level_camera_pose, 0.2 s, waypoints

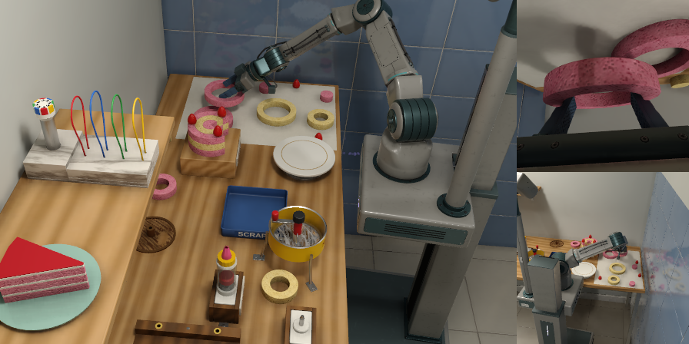R -79 1172 1762, -77 63 9, -12 0 -99, 74. Base. Camera 2095, 2 66 75, 100 -3 0
R480793690423563509488500401074 B500500500

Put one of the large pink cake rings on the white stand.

R501791672424563484520500402075
